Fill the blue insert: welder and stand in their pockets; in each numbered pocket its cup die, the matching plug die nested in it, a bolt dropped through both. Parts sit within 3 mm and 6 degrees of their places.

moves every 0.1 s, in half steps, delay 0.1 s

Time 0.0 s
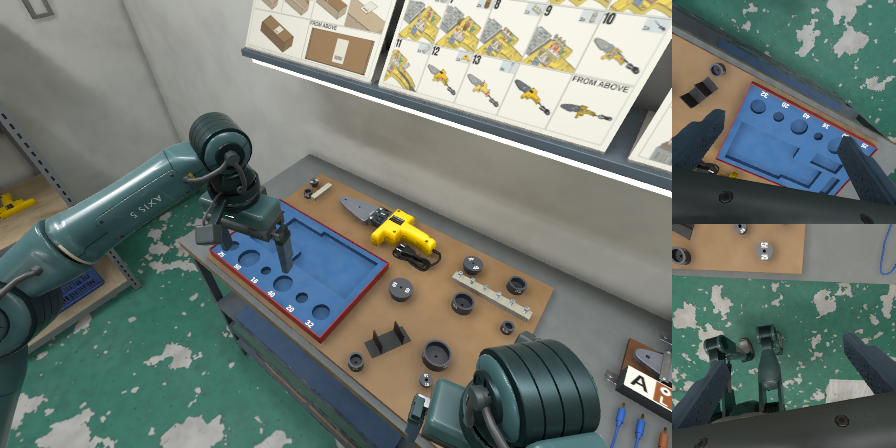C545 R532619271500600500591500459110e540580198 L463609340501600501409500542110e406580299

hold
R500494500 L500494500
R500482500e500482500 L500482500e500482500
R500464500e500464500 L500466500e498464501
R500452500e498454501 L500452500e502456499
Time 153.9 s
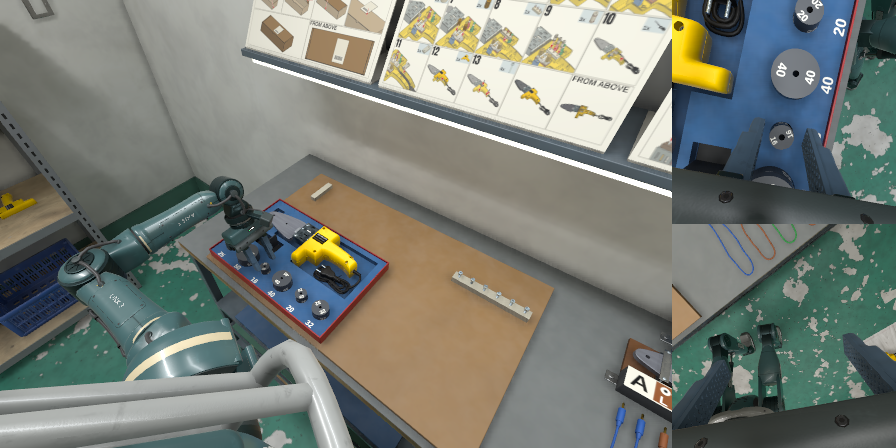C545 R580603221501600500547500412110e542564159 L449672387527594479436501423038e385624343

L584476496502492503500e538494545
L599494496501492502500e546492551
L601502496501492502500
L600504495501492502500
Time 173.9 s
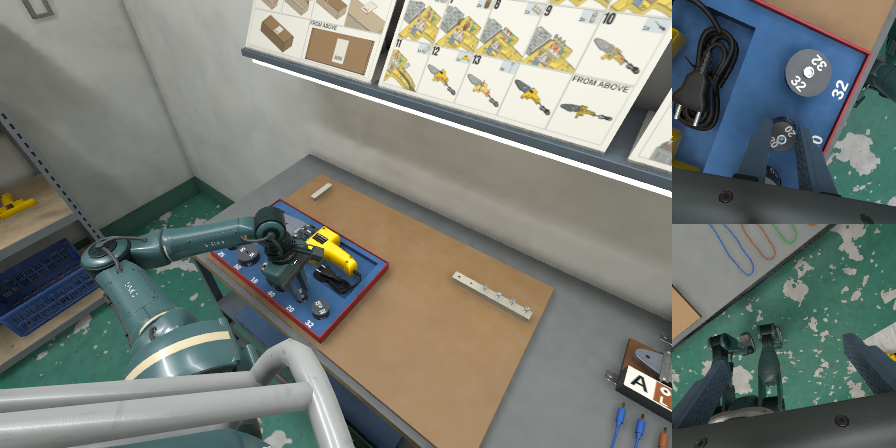C545 R580603221501600500547500412110e542564159 L474675365521597489450501414024e391624350

L510460500
L534452501499498498500
L562452502499494498500
L585470505499492498500
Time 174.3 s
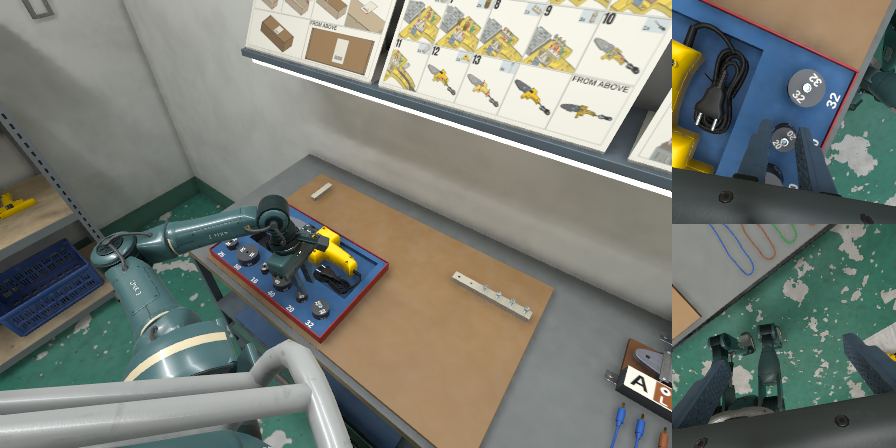C545 R580603221501600500547500412110e542564159 L479666365522597489451501413024e394624353

L602492504498492497500
L606502503498490497500
L607504505498490497500
L607504505499490496500
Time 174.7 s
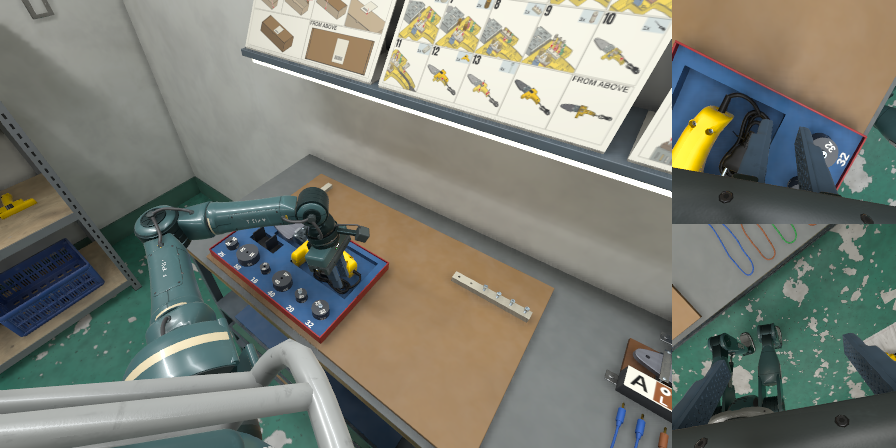C545 R580603221501600500547500412110e542564159 L501664366524596489457500410024e411619366

L607504505499490496500
L605504506499490496500e598478523
L605504506501490497500
L605502506501490497500
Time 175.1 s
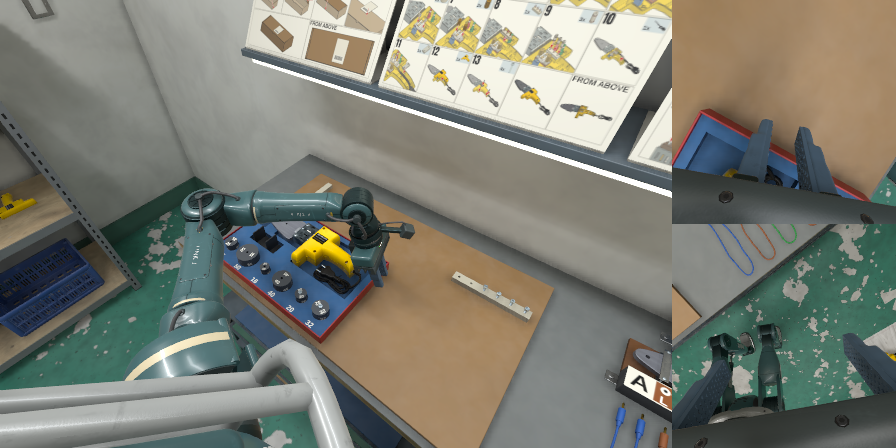C545 R580603221501600500547500412110e542564159 L525664367527596490464500407024e432615373

L605504506499490496500
L607504507499490496500
L605504506499492496500
L605504506499492496500
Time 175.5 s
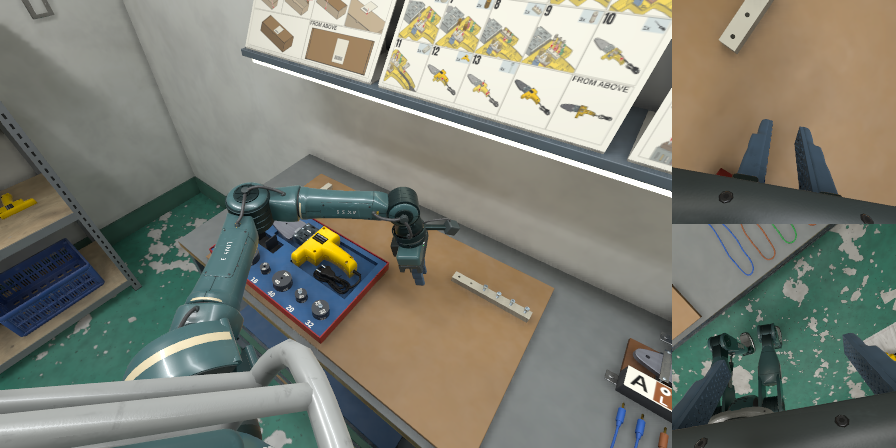C545 R580603221501600500547500412110e542564159 L548665368529595491471500404024e454613374

L607504507501490494500
L607504507502490496500
L605504506501490497500
L598510506499490496500
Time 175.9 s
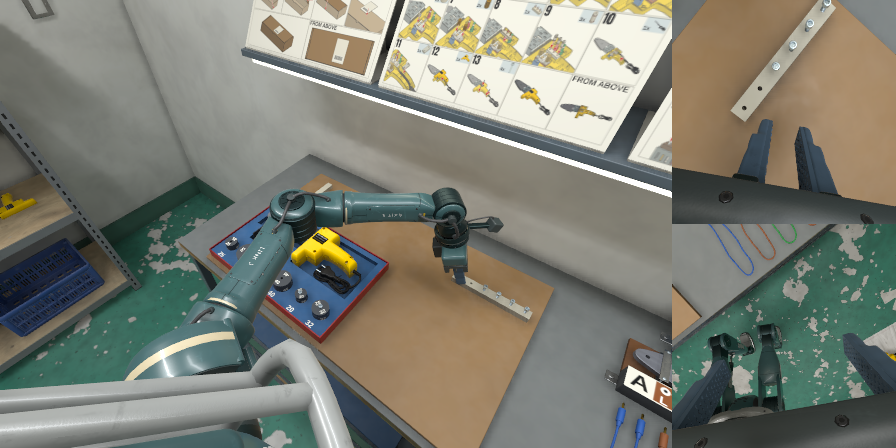C545 R580603221501600500547500412110e542564159 L571666369532594493477500403024e476613369

L589516507501492494500
L561526507
L529528504502498499500
L508520504
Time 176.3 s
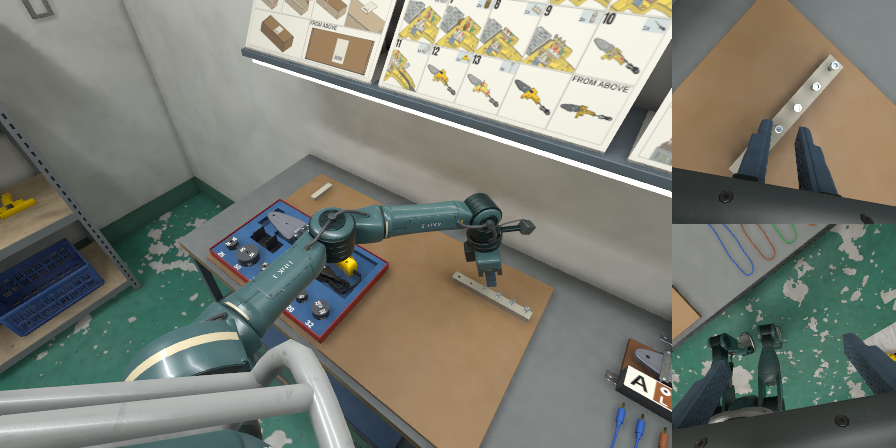C545 R580603221501600500547500412110e542564159 L588670370534594494482500402024e495617359

hold
L499500503
hold
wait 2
L500514500
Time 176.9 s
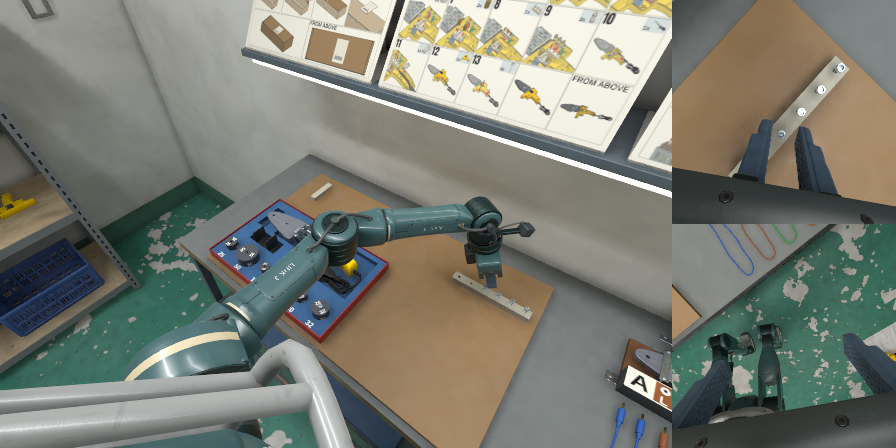C545 R580603221501600500547500412110e542564159 L588671370534594494482501402024e496618358

L500528500
L500534500
L500528500
L500514500
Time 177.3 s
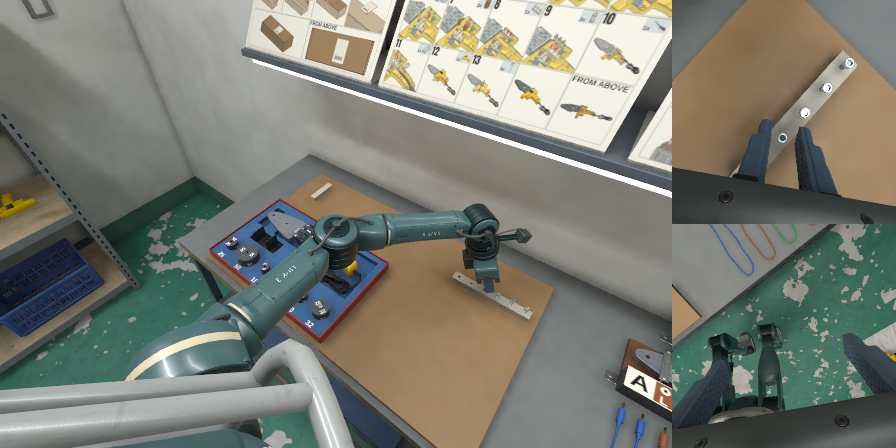C545 R580603221501600500547500412110e542564159 L588677370534594494482501402024e496620357

L500504500
hold
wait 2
L500500500500500500476
hold
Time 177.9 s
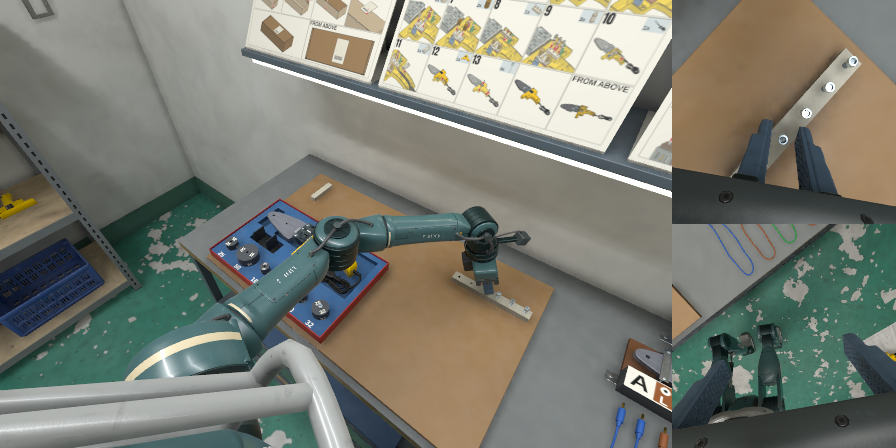C545 R580603221501600500547500412110e542564159 L588678370534594494482501402023e496621357

hold
hold
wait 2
L500490500
L500470500
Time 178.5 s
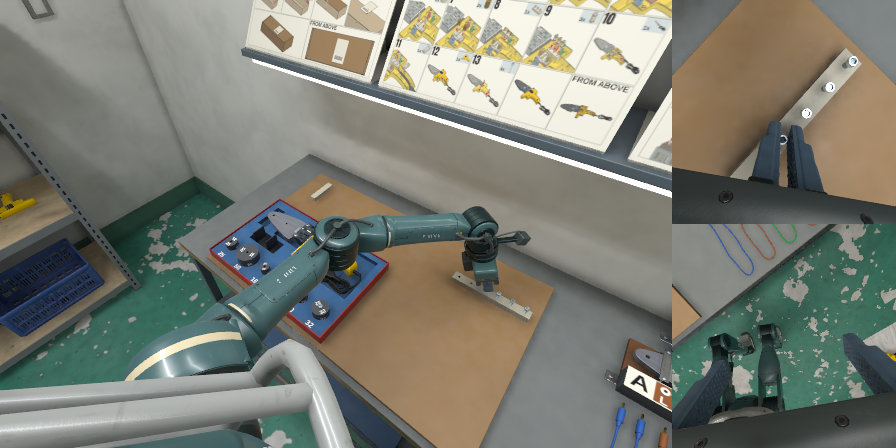C545 R580603221501600500547500412110e542564159 L588678370534594494482501402009e496621357

L497446499e495468503
L493426500e490458507
L472426502e469460521
L440444504500502500500e434468542
